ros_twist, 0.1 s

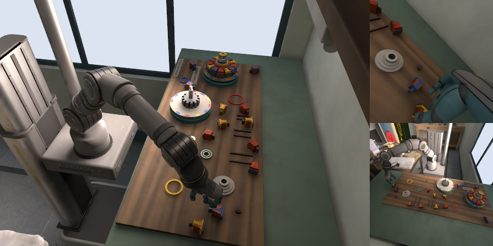R 521 -256 106, -23 3 -97, 97 -8 -23, 25, tips 13 12 105, 13 64 105, 5 36 62. Base. Camera 542 -640 765, -13 71 -69, 98 18 0

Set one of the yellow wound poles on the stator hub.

twist: {linear: {x: -0.005, y: -0.043, z: -0.045}, angular: {x: -0.01, y: 0.05, z: -0.03}}
gripper: {position: 0.024}
thumb: {thumb_x: 0.000, thumb_y: -0.047, thumb_z: 0.005}
index: {index_x: -0.004, index_y: 0.063, index_z: 0.008}
middle: {middle_x: 0.000, middle_y: 0.000, middle_z: 0.018}
cmd_vel: {linear: {x: 0.000, y: 0.000}, angular: {z: 0.00}}
